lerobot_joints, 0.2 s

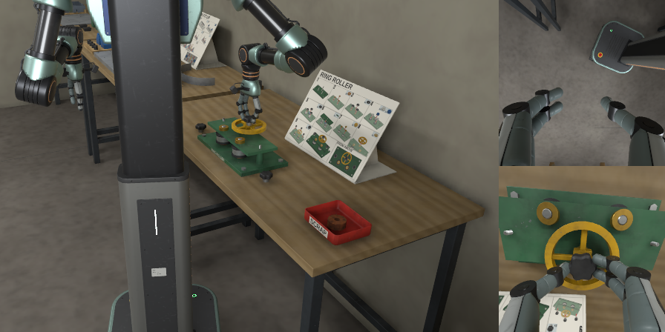R joints -40 43 129 32 -82 -3, 231 -336 993, 0 0 -100, 87 49 0, 30, tips 0 -24 145, 12 23 146, -12 23 146. L joints -23 16 133 15 -109 30, 283 271 1041, 0 0 -100, -95 -33 0, 55, tips 0 37 145, 12 -35 147, -12 -36 147. Torso joints 945. Base. Camera -1536 -80 1687, 88 -13 -45, -13 -99 3
{"right_j1.pos": -39.5, "right_j2.pos": 43.0, "right_j3.pos": 129.5, "right_j4.pos": 31.9, "right_j5.pos": -82.2, "right_j6.pos": -3.2, "right_grip.pos": 24, "right_thumb_x.pos": 0.0, "right_thumb_y.pos": -23.9, "right_thumb_z.pos": 144.8, "right_index_x.pos": 11.5, "right_index_y.pos": 23.3, "right_index_z.pos": 146.3, "right_middle_x.pos": -11.5, "right_middle_y.pos": 23.3, "right_middle_z.pos": 146.3, "left_j1.pos": -22.5, "left_j2.pos": 15.7, "left_j3.pos": 133.4, "left_j4.pos": 15.4, "left_j5.pos": -109.2, "left_j6.pos": 30.5, "left_grip.pos": 44, "left_thumb_x.pos": 0.0, "left_thumb_y.pos": 36.7, "left_thumb_z.pos": 145.3, "left_index_x.pos": 11.5, "left_index_y.pos": -35.5, "left_index_z.pos": 146.7, "left_middle_x.pos": -11.5, "left_middle_y.pos": -36.0, "left_middle_z.pos": 146.6, "t1.pos": 945.0, "forward.pos": 0.0, "left.pos": 0.0, "turn_left.pos": 0.0}

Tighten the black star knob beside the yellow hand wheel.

{"right_j1.pos": -39.6, "right_j2.pos": 43.0, "right_j3.pos": 129.6, "right_j4.pos": 31.9, "right_j5.pos": -82.1, "right_j6.pos": 23.5, "right_grip.pos": 12, "right_thumb_x.pos": 0.0, "right_thumb_y.pos": -0.4, "right_thumb_z.pos": 135.1, "right_index_x.pos": 11.5, "right_index_y.pos": 5.1, "right_index_z.pos": 139.6, "right_middle_x.pos": -11.5, "right_middle_y.pos": 4.0, "right_middle_z.pos": 139.5, "left_j1.pos": -22.5, "left_j2.pos": 15.8, "left_j3.pos": 133.4, "left_j4.pos": 15.4, "left_j5.pos": -109.2, "left_j6.pos": 30.5, "left_grip.pos": 45, "left_thumb_x.pos": 0.0, "left_thumb_y.pos": 37.6, "left_thumb_z.pos": 145.3, "left_index_x.pos": 11.5, "left_index_y.pos": -36.4, "left_index_z.pos": 146.7, "left_middle_x.pos": -11.5, "left_middle_y.pos": -36.3, "left_middle_z.pos": 146.6, "t1.pos": 945.1, "forward.pos": -0.1, "left.pos": 0.1, "turn_left.pos": 0.0}
